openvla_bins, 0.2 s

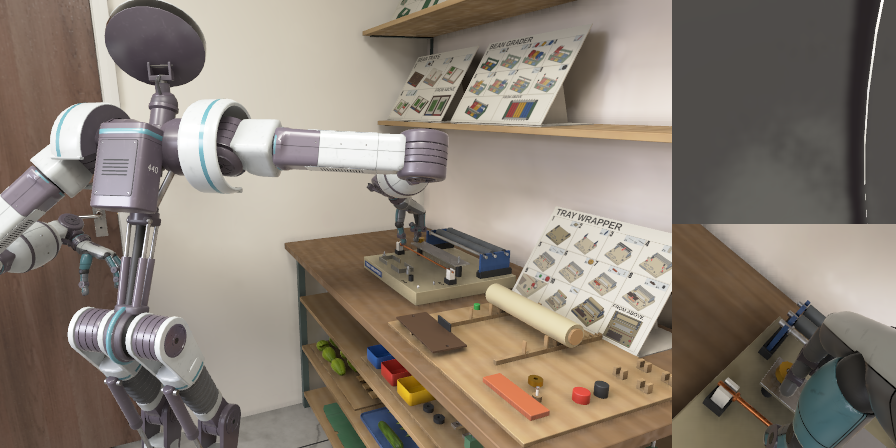R 263 51 1696, 3 97 24, 85 -15 50, 20, tips 21 29 153, 23 84 154, 9 55 92. L -760 203 1563, 19 96 -20, -98 20 7, 93, tips 21 -1 153, 30 -115 154, 6 -115 154. Base. Camera 1397, -2 -97 -24

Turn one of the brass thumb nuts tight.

129 125 141 128 128 128 45 128 128 128 128 127 128 128 128 128 128 128 128 128 128 128 199 128 128 128 128 128 128 128 128 128 128 128 128
